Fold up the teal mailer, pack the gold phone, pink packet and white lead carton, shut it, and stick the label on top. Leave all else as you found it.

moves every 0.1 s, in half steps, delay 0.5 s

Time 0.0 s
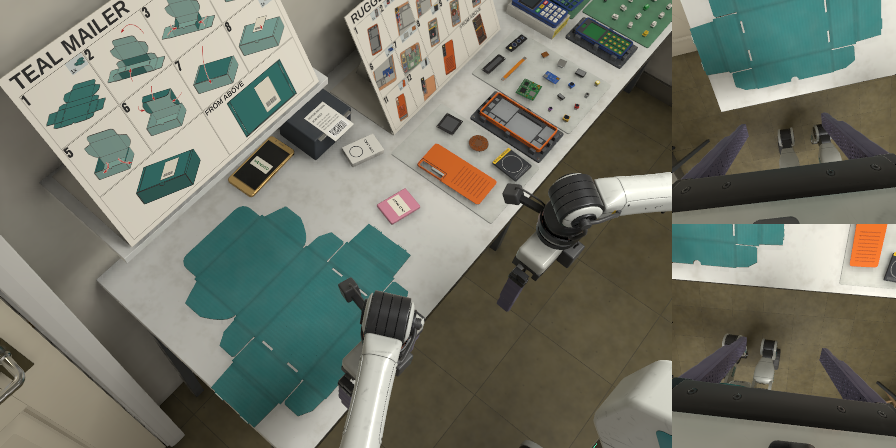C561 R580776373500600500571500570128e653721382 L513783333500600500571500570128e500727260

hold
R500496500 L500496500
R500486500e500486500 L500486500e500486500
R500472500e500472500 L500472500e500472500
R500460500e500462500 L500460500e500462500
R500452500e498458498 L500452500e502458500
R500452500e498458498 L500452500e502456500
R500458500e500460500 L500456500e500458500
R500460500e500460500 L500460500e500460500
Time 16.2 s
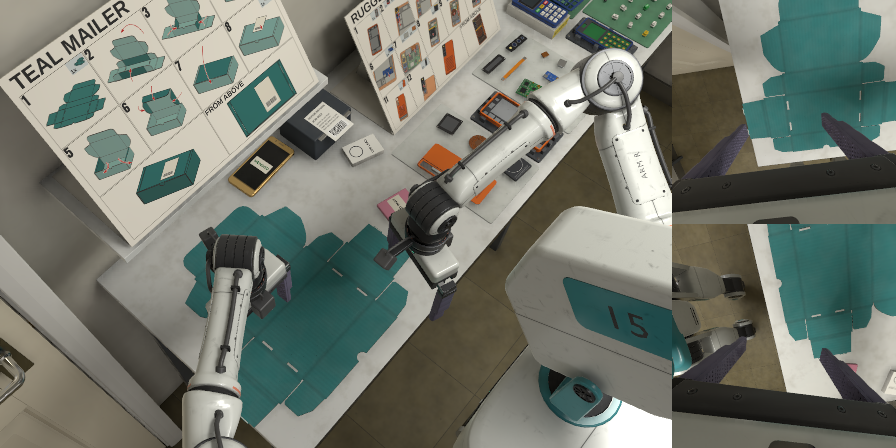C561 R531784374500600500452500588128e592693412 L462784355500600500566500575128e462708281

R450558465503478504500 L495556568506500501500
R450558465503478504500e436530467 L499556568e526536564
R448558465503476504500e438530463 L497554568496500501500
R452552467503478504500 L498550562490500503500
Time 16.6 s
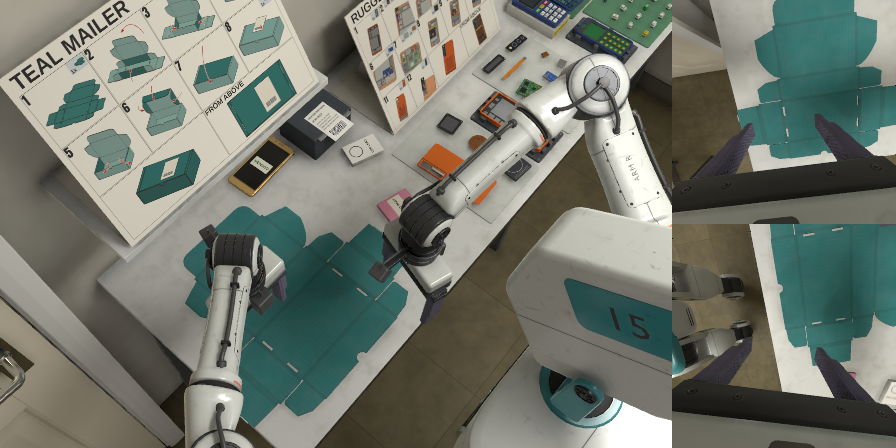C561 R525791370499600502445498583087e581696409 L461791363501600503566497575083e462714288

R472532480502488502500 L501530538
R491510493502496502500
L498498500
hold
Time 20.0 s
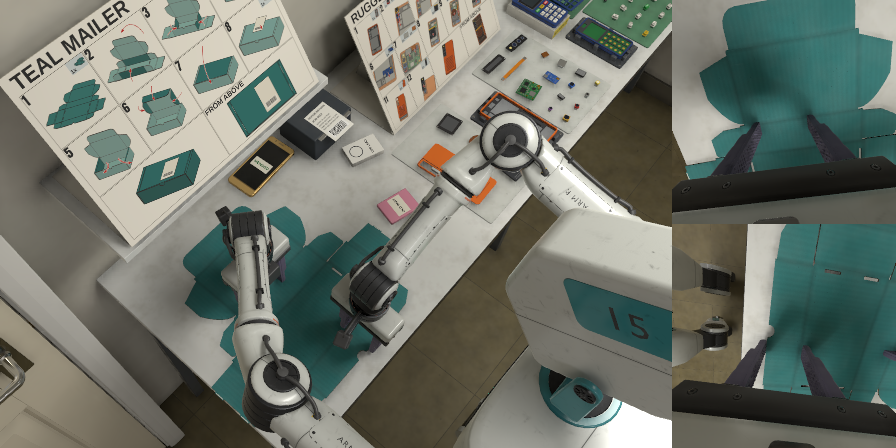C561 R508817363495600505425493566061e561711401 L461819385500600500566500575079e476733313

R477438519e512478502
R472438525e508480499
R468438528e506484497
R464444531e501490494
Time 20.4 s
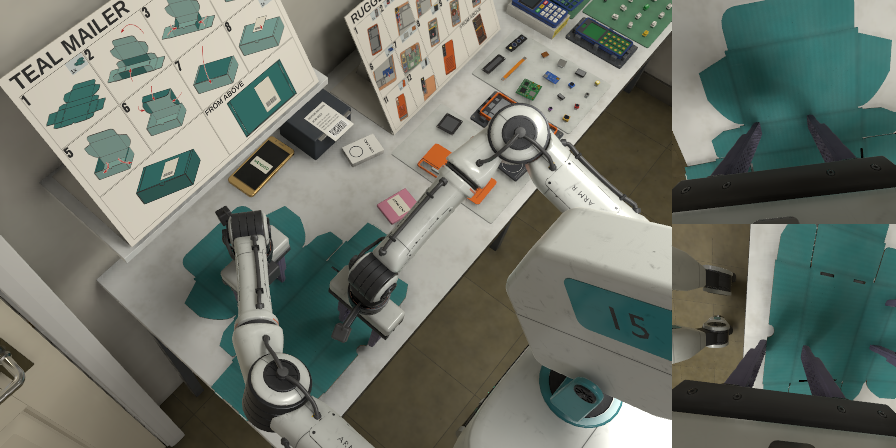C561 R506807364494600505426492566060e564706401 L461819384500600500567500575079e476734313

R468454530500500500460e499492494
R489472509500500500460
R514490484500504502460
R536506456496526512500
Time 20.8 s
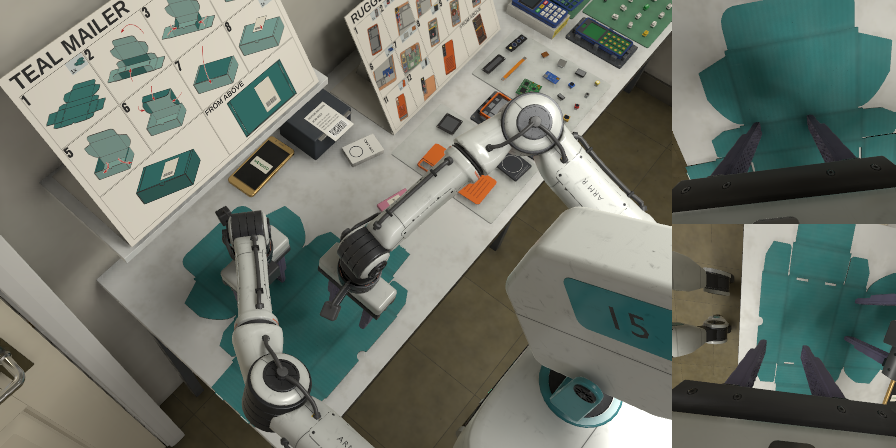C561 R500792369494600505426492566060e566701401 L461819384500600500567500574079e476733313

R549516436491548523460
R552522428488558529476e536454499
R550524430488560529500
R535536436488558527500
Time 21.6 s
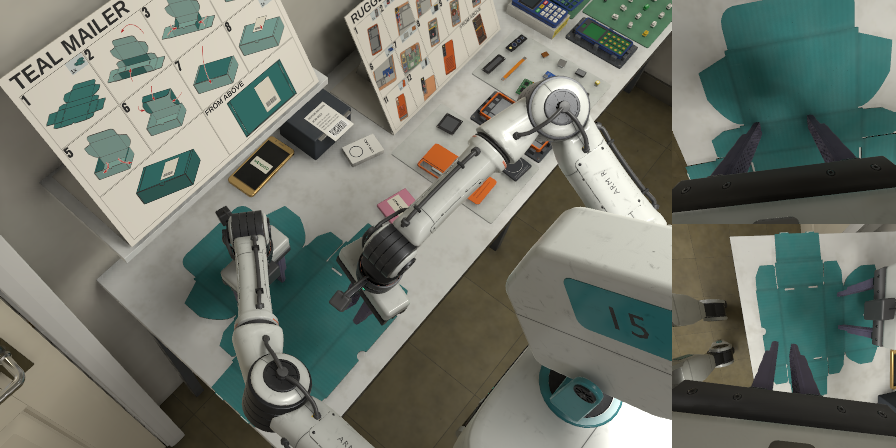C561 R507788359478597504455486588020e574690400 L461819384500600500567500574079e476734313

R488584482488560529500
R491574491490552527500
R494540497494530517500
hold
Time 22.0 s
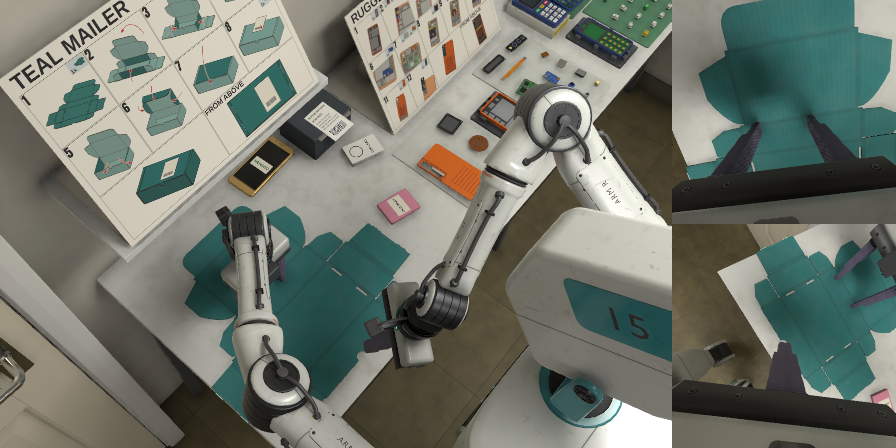C561 R511800347463592509495488599000e563696394 L461819384500600500567500574079e476733313

R500500502
hold
R502494502501488494540
R511478510507458479540e534438521
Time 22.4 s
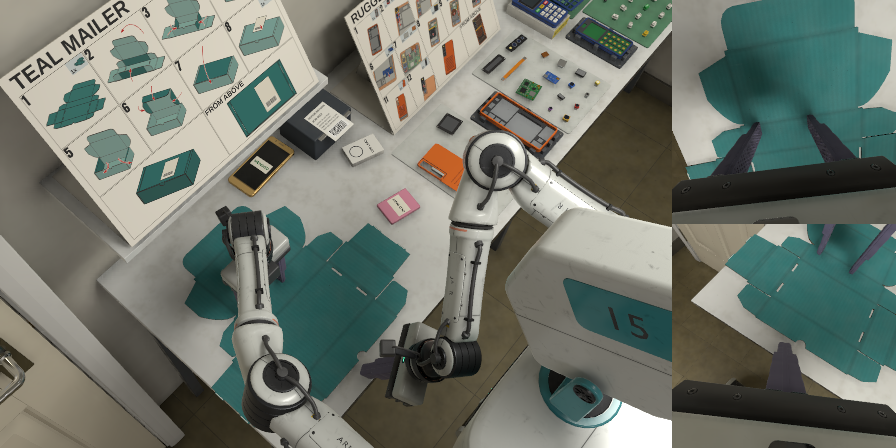C561 R510816343451585519535499594000e552715390 L461819384500600500567500574079e476733313

R515468520512434467540e550412521
R511472526512432467540e548410506
R506482529510438469540e537430497
R502490531510440471522
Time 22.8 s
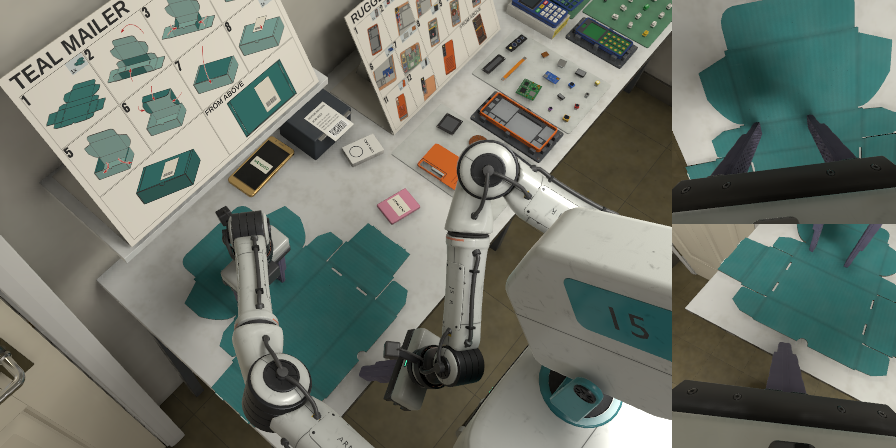C561 R510816343451585519535500594000e553714391 L461819384500600500567500574079e476734313

R495498534510440473500
R493506535510440471500e509540540
R495510540512436467500e503580555
R496514542512432467500e493578535
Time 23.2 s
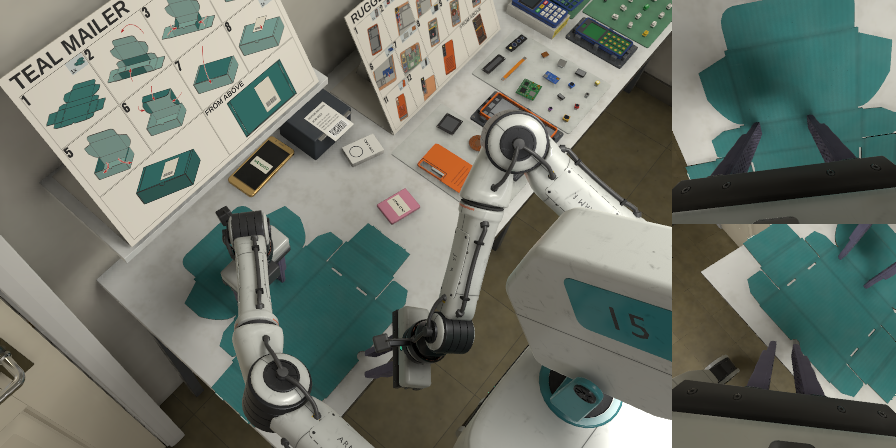C561 R512810348466594506485488598057e562696393 L461819384500600500567500574079e476734313

R496522532509452479500
R492530515505480493500
R493534507
R495530505
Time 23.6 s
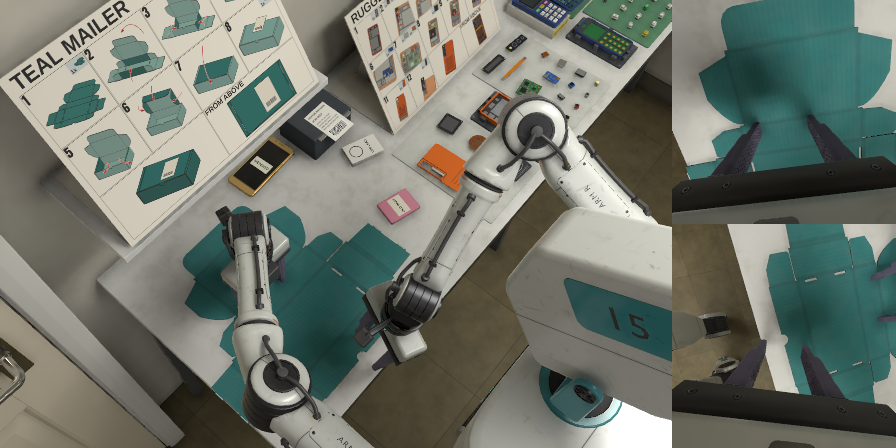C561 R511810355483599502447489584060e564703400 L461819384500600500567500574079e476733313

R496520503
R498514502500500500500
hold
hold
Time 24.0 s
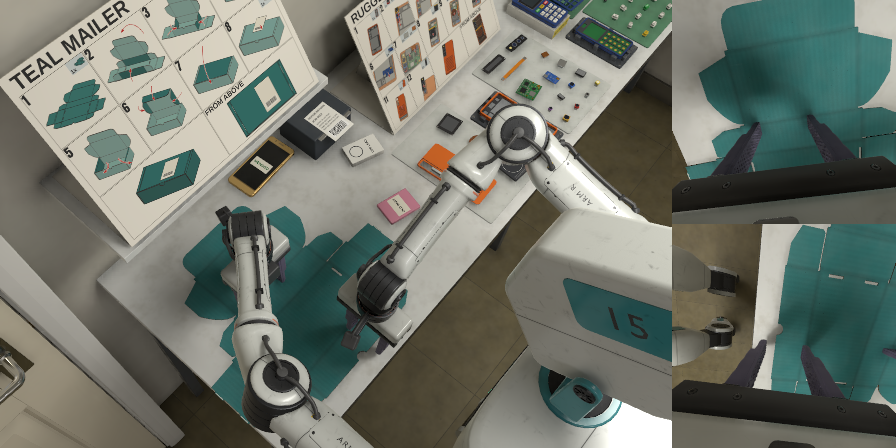C561 R510815360495600504425494565060e562712401 L461819384500600500567500574079e476734313

R493504505
R488504511
R484504514
R486502514
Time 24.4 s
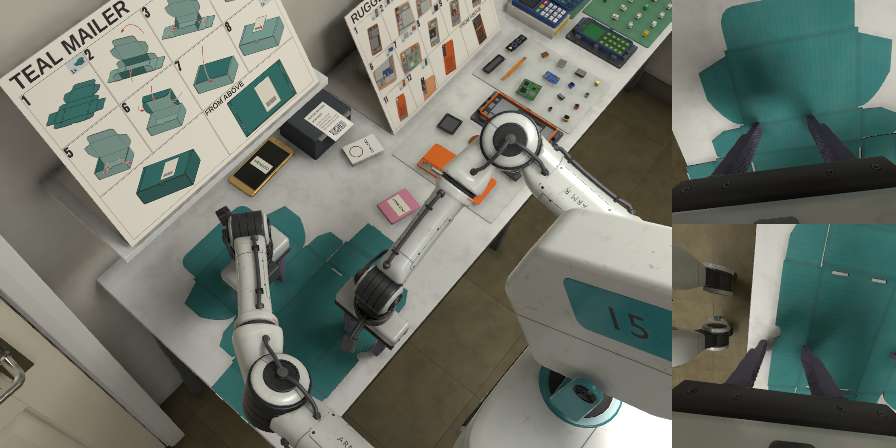C561 R510819361495600504425494565060e561714401 L461819384500600500567500574079e476734313

R488496511
R493490505
R494482501
R494474503
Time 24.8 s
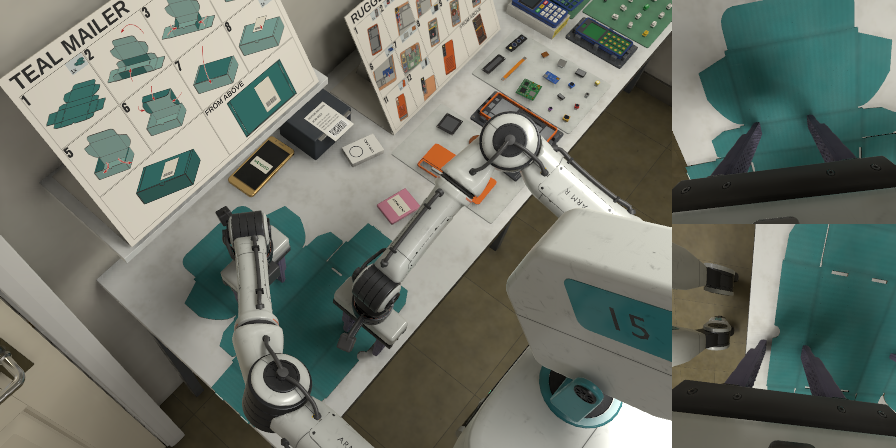C561 R509819362496600504424495565061e561714402 L461819384500600500567500574079e476734313

R494466503
R491458505e510470499
R487448508
R482440512
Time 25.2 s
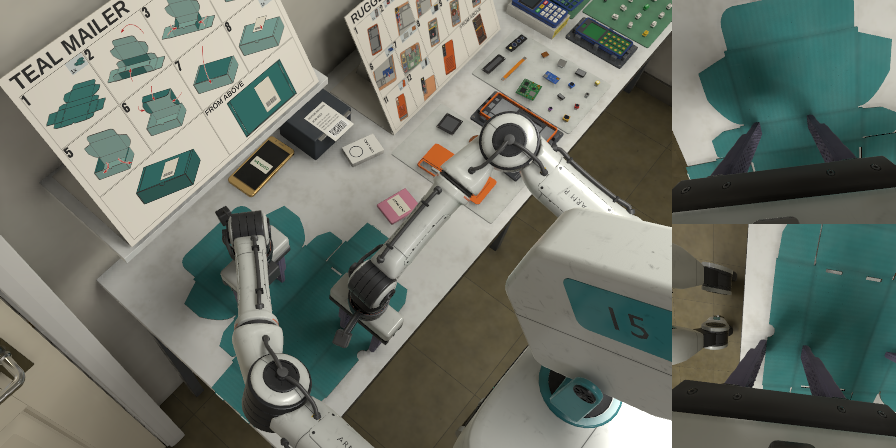C561 R508818363496600504424494565060e561714402 L461819384500600500567500574079e476734313

R478436517
R473434523
R466434528 L504510499
R459436533e505478493 L504510499
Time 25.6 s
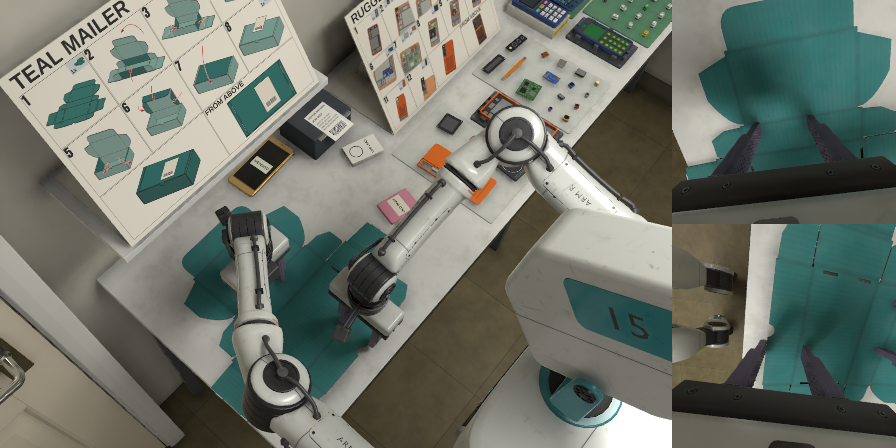C561 R507810363496600504424494565061e563709402 L460819384500600500567500574079e476733313

R455442536e501480490
R459452533502502502460
R484470512502500502460
R512490487501504504460
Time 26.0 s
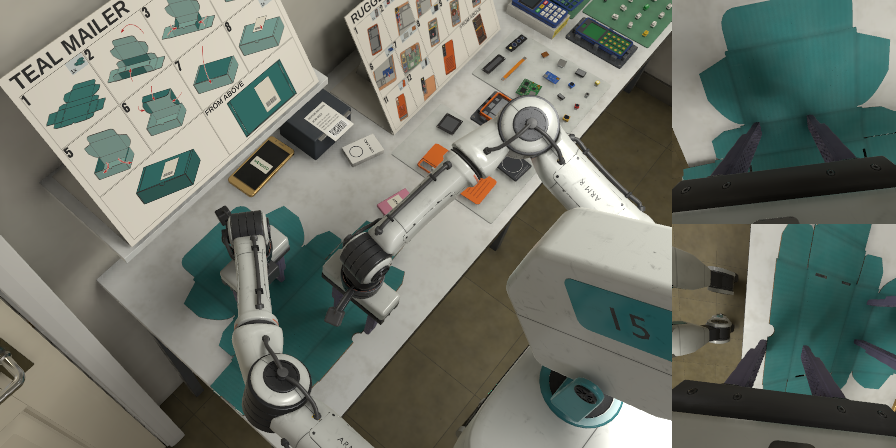C561 R503797367496600504424495565061e566705402 L460818385500600501567500574079e476733313

R534506460498526516460
R547516438493550525471e543462514
R552520428488560529500e538454503
R554524429486562526500
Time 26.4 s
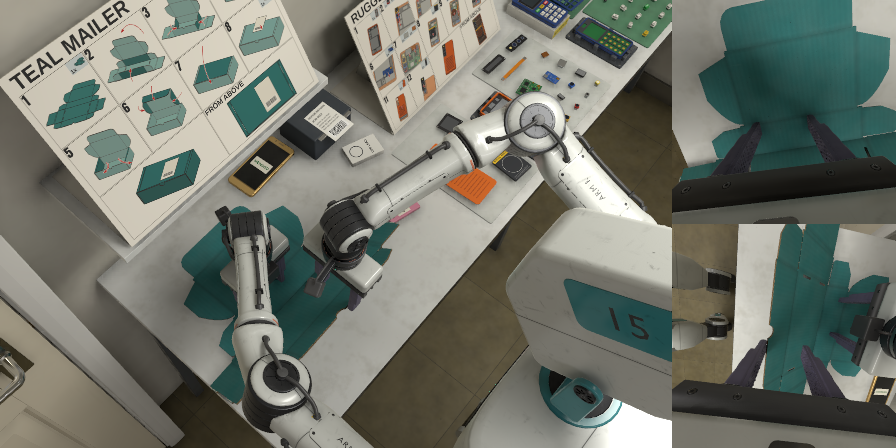C561 R496785373496600504425495566060e566702401 L460819385500600500567500574080e476733313

R545534437487562524500
R524546445489556525500
R508534467492534513500
R502512488496512503500
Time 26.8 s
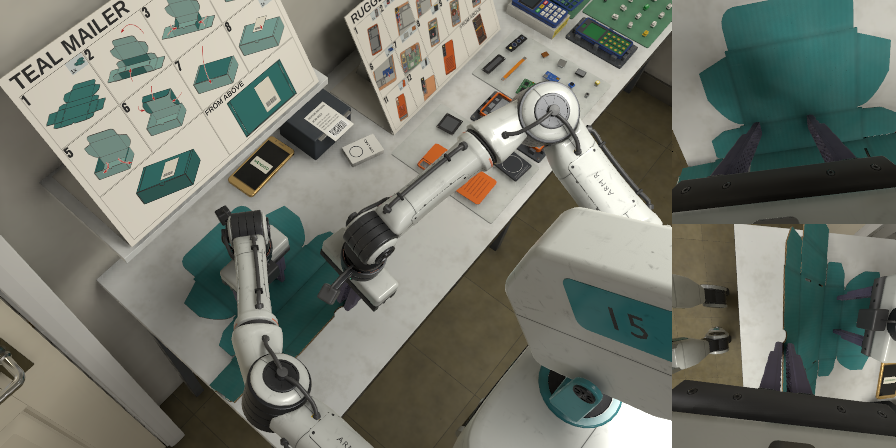C561 R504788361480598503447486584008e572695402 L462818385501600500567499574079e476733313

hold
hold
L500502500500500500500
hold
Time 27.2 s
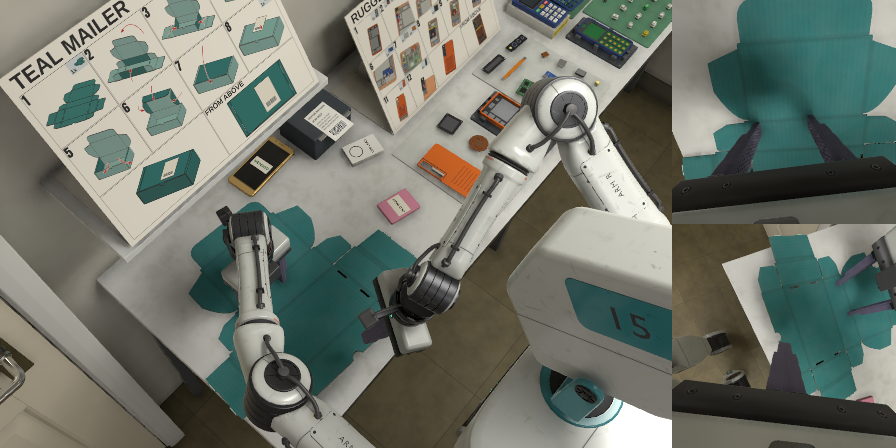C561 R511795350467594506482487597000e570690396 L461819384500600500567500575079e476734313

hold
hold
hold
R498532486497522510500e469542502 L498502498500496500500
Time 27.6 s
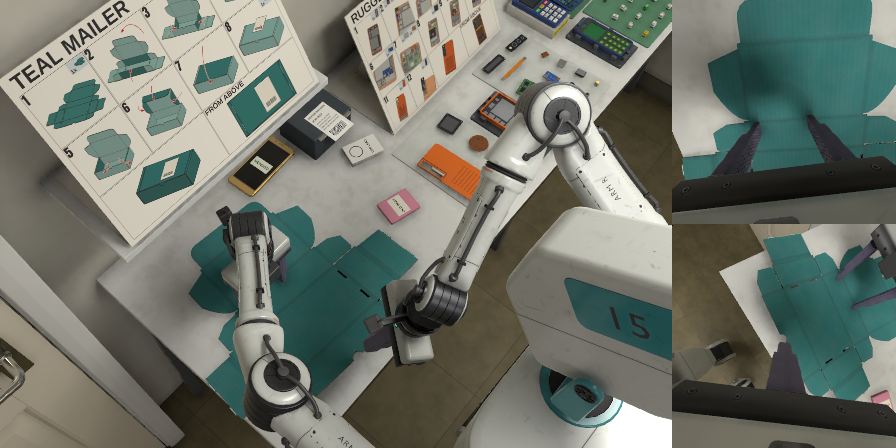C561 R511795349466594506484488598000e570690396 L461819384500600500567500575079e476733313

R496562469493546521500e440594508 L497502496500492500500
R494582467490558529500e429636505 L495502493500488500500
R491590479488564533500e433642489 L495502491500486500500
R493574489490552527500 L495502491500490500500
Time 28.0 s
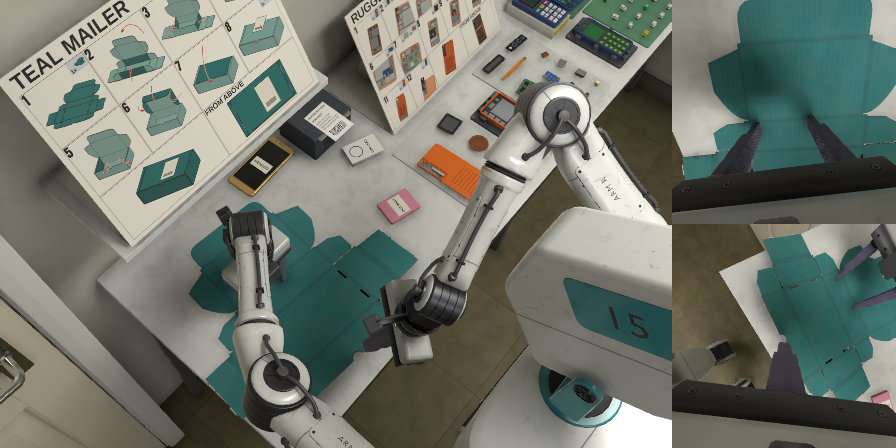C561 R511795349466594506484488598000e570690396 L461819384500600500567500575079e476733313

R497534496494526513500
R500508500497506504500
hold
hold
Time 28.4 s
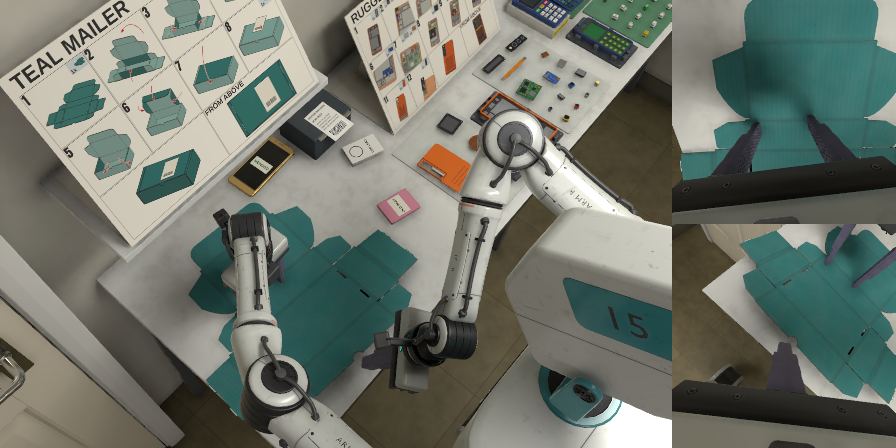C561 R510812344454587516525496597000e556715396 L460819383500600500560500580080e475733312

R483506494500510500500
R467510490500518500500
R466508499500514500500
R474504515 L502498500
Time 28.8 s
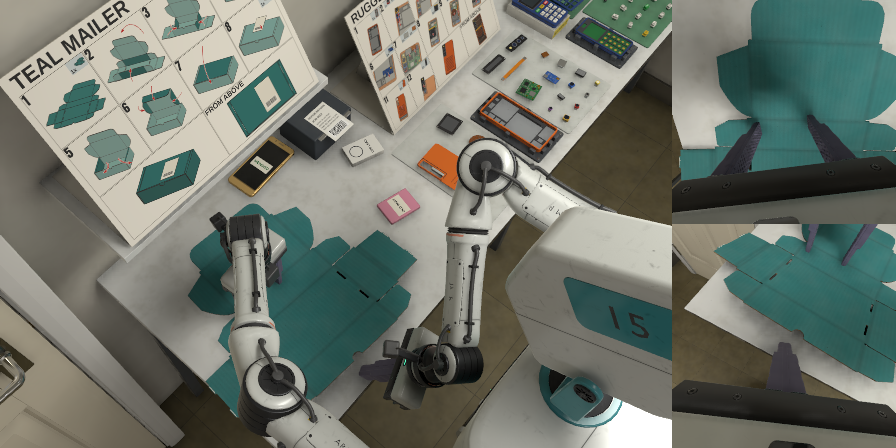C561 R510816343450585519536500593000e553721395 L460819383500600500559500581079e474733311

R486500514 L506482499
L513464494
L531466478500506498500
R500500500 L551480462500512498500
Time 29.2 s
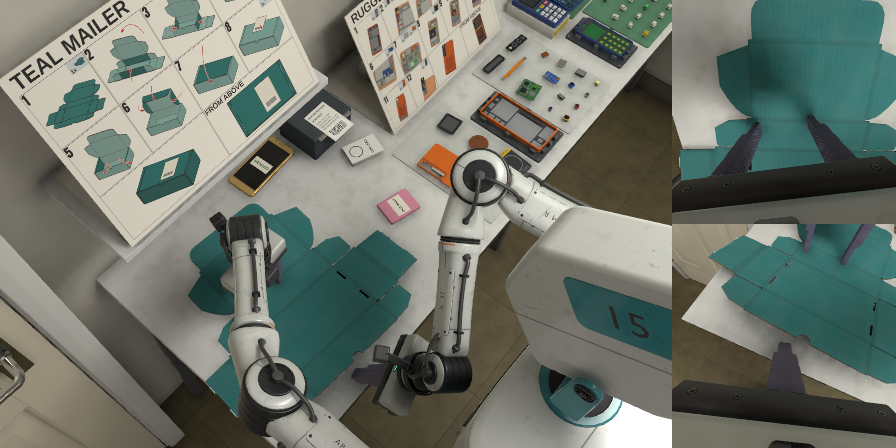C561 R504818342452585524544500590000e551724391 L460819383500600500559500581079e474733311

L561488454500516500500
L561490454500516500500e479468463
L561490454498516500500
L558494457498516498500
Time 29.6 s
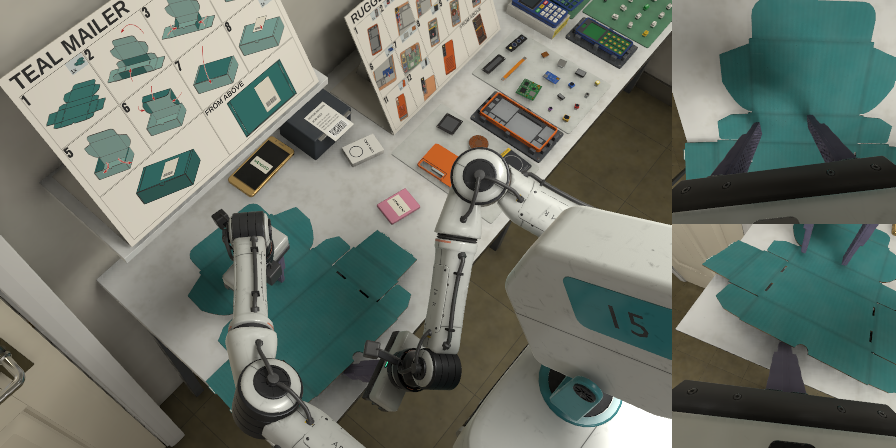C561 R502818344452585523544500590000e551724392 L464813380500600500560500580079e471728308

L540514471
L518538484
L507546495
L502538500
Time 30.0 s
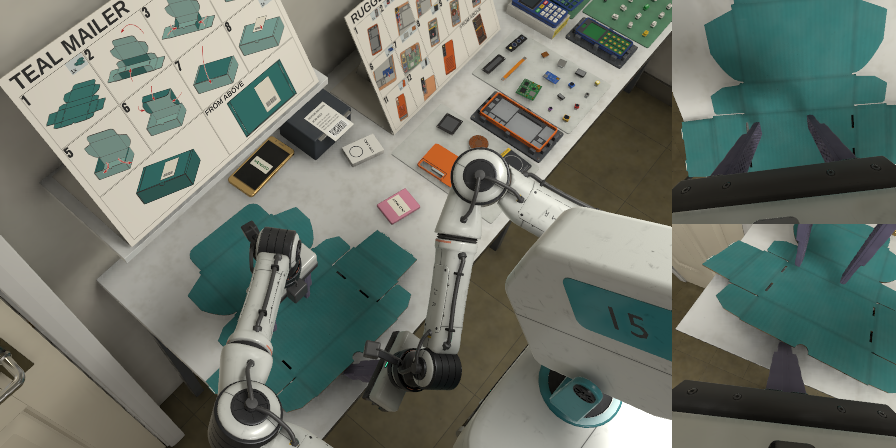C561 R502818344452585523544500590000e551724392 L477811371499600500569500572079e466722299

R493498507502500502500 L500524500500502500500
R486494512503500504500e499490496
R484482516505500507500
R484472516507500511500
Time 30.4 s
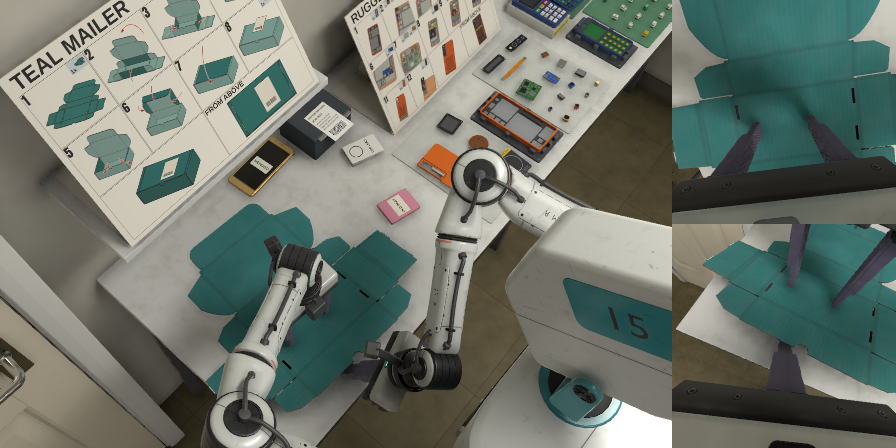C561 R503818344452585523544500590000e551724392 L482817366500600500572500569080e465724298

R481466520506502513500 L504512497
R479466523506502513500
R474470529506500513500
R471478533506500513500
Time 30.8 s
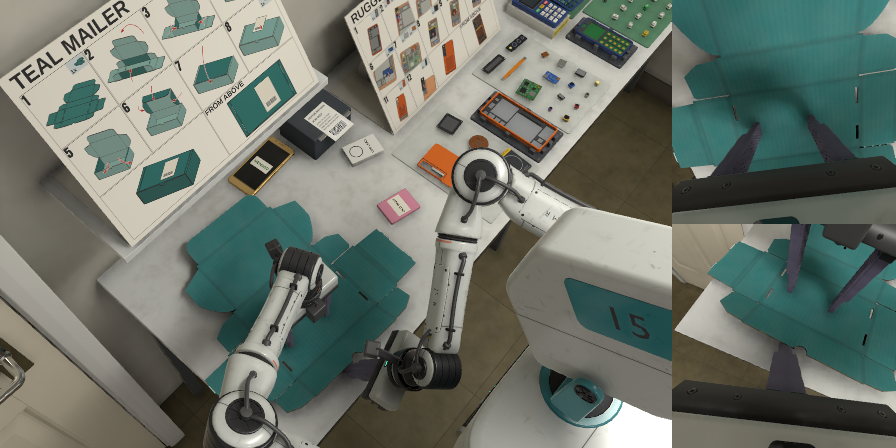C561 R501817345451583524544500590000e551723392 L482818367500600500572500569080e465725298

R467488536508500513500e504492503
R467496538508502513500
R467504536508502513500
R474506529507500511500
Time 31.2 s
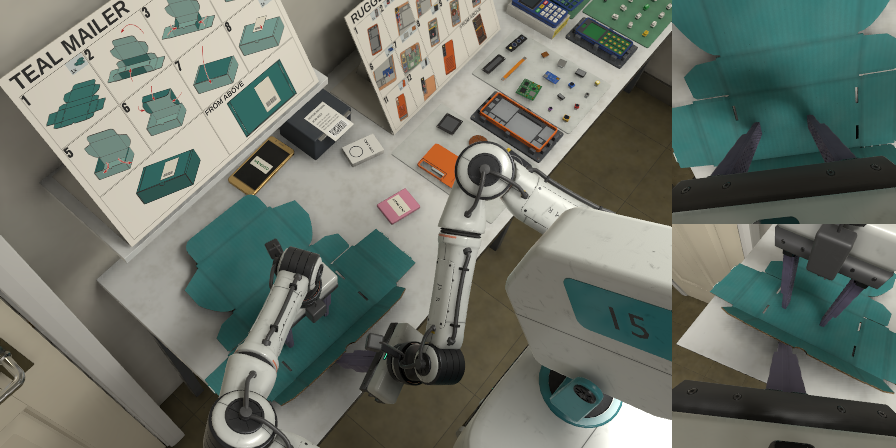C561 R498811349444578527544500590000e553720393 L482818367500600500572500569080e465725298

R501486506505500507500
R530464488500502502500
R545456510488504498500e538462535
R548458547477506493500e579452573
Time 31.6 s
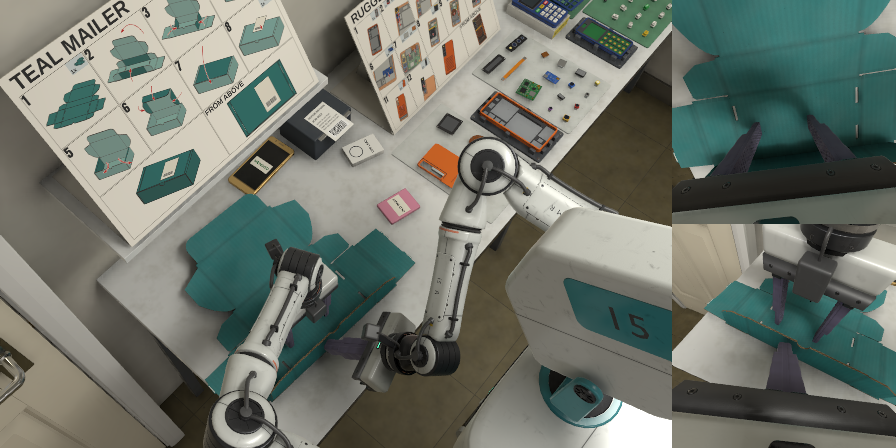C561 R492810356437572531544500590000e554720395 L482819367500600500572500569080e465725298

R550466565471506490500e609456589
R545472571471504490500e626466585
R541478574471504490500e632476572
R538480576469506490500e634480556
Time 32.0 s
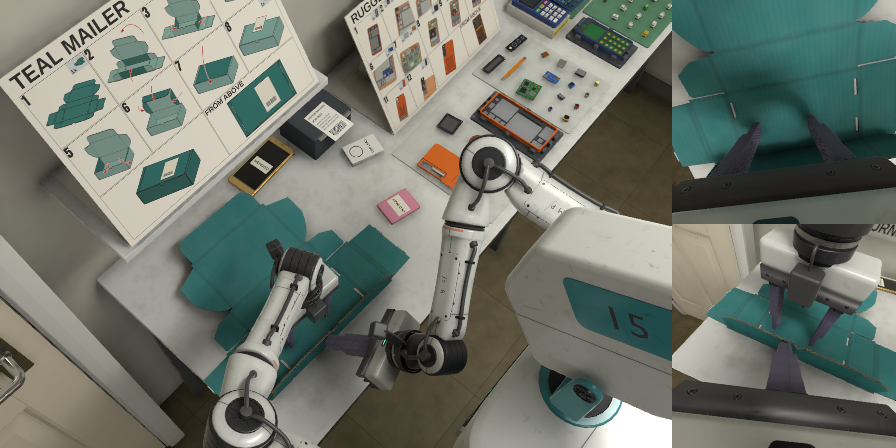C561 R496805357436571530545503589000e557717398 L482819367500600500573500568079e465726298

R536482577469506490500e628484539
R536484577471506490500e620488526
R536484577471506490500e605492514
R528484576471504492540 L501508496502498502500
